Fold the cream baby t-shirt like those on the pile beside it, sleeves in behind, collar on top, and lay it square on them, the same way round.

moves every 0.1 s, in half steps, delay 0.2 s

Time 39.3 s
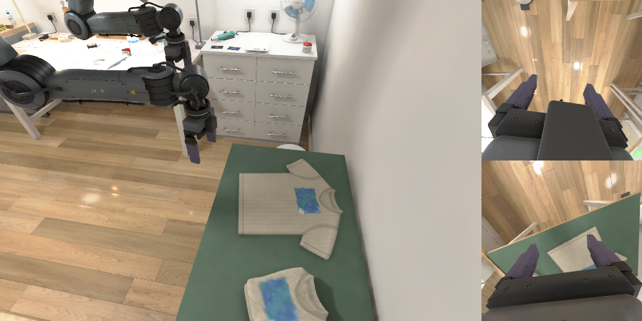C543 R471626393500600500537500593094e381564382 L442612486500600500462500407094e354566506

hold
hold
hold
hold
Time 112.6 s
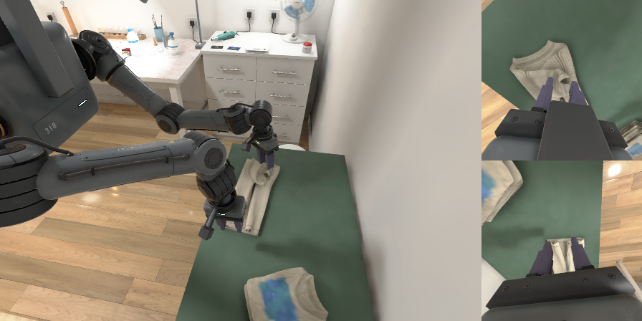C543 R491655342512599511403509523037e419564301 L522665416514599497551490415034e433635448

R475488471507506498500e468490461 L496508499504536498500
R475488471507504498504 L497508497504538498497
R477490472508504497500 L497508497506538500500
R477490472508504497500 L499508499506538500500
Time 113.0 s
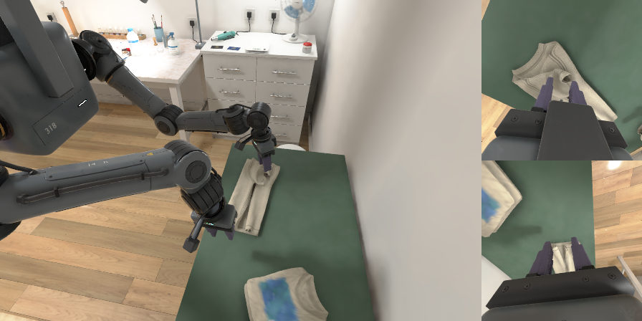C543 R485652336514598515404509527041e411563292 L521667415514599496525493403034e431636448

R475490474507502496500 L499510501503534500500
R477490475507502496500 L499512501503530500500
R477492475508504497500 L500514500504528498500
R477492475508504497503 L500514500504528498500
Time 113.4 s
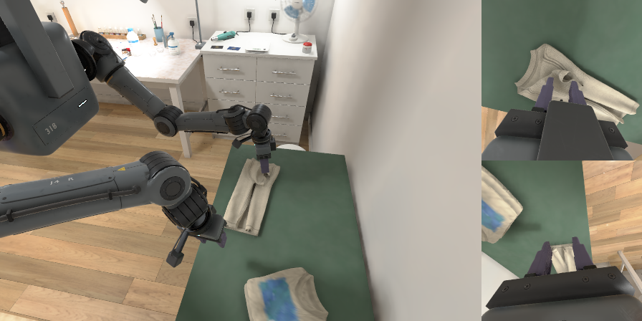C543 R480650330517596520405511530041e402564283 L521669415513599495498496400031e431637447

R478492476507502496500 L500516500504526498500
R478492479507502496500 L500516500504524498500
R480494481507502498500 L500516500503520500500
R483494481506502497500 L500514500500514500500
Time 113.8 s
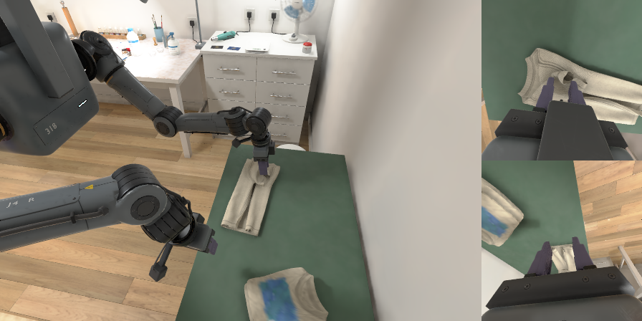C543 R475648325521594525406512533041e393565276 L521672415513599496477499403031e430637448

R483494483506502497500 L501512501
R484494485506502497500 L500512500500500500497
R486496486504502498500 L500512500
R487496488504502498500 L500512500
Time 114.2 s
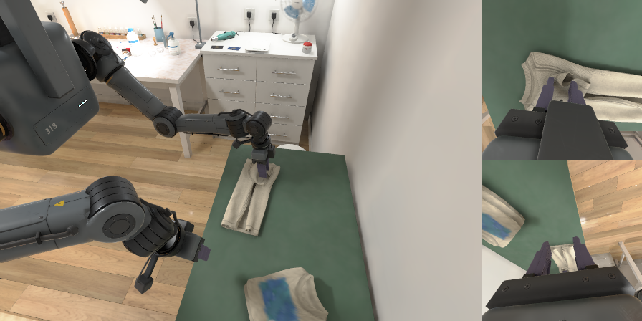C543 R471647321523593529407512535044e386567272 L521675415513599495469500405031e430638448

R490496490504502498500 L501510501501500499509
R491498492 L500510500
L500506500500500500500
hold
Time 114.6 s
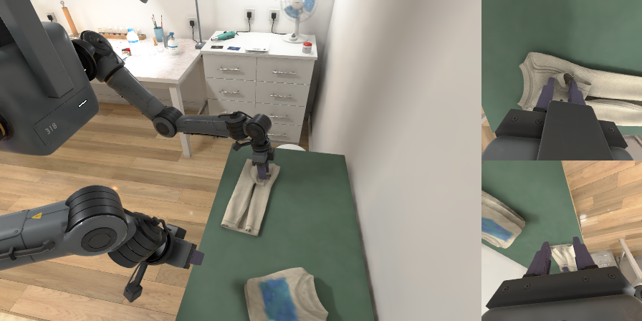C543 R468646318525592532408513537044e382568270 L521677415514599496469500405028e430638448

hold
hold
hold
hold
L500494500
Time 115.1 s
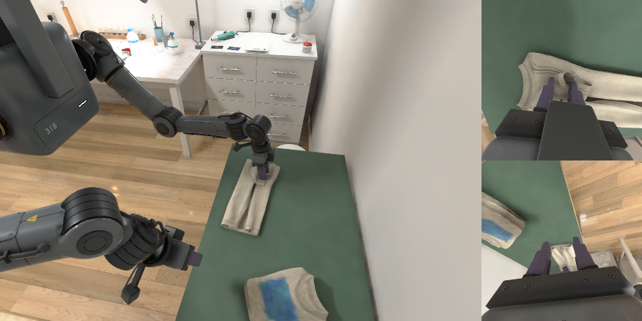C543 R468646318525592532408512537044e382568270 L521678415513599496469500405030e430638448

L499490499
L499484499
L499482499
L500480497
L500478494
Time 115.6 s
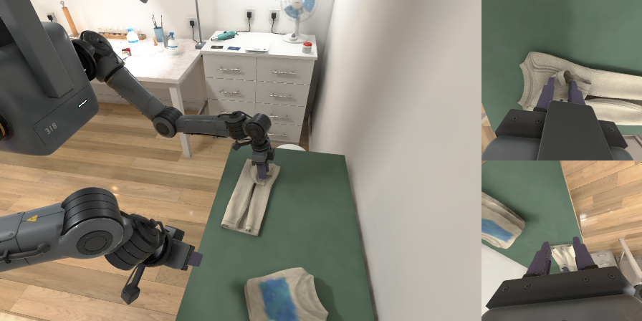C543 R468646318525592532408512537044e382568270 L520675415513599496469500405030e430638448

L498478493
L497480492
L494482486
L492484476499500499503
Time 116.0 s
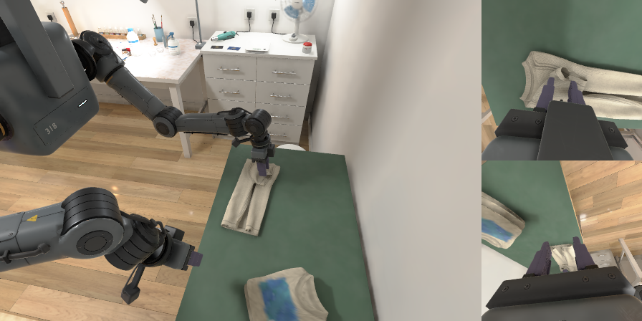C543 R468646318525592532408512537044e382568270 L520671414514599496469500405030e430637447

L485486461498500496500
L476488447
L470490433500500497500
L468490426
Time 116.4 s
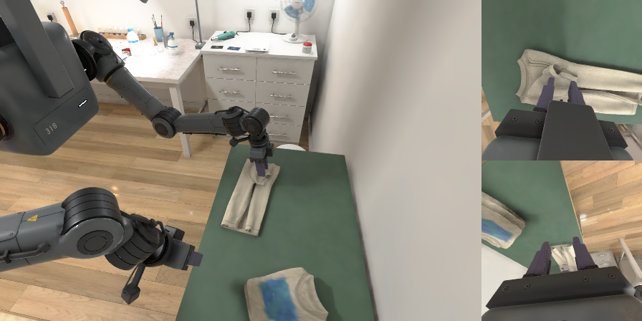C543 R468646318525592532408512537044e382568270 L517667407515599495469500405031e429637444

L467492424497500497500
L468494426498500496500
L471498431
L476500438499500499500
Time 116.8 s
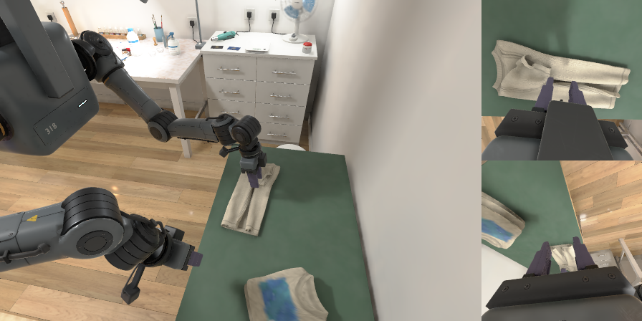C543 R468646318525592532408512537044e382568270 L510665391518598494469500405033e426637438

L479502441
L480506445499500499500
L480508448500502497500
L482508452
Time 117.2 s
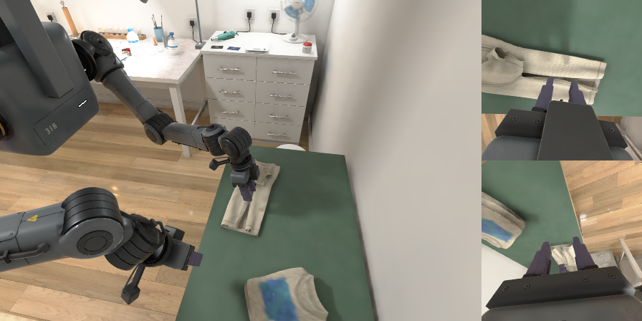C543 R468646318525592532408512537044e382568270 L505665377519598494469500405033e425636433

L483508457499500499500
L485508458
L488510464499500499500
L489510468
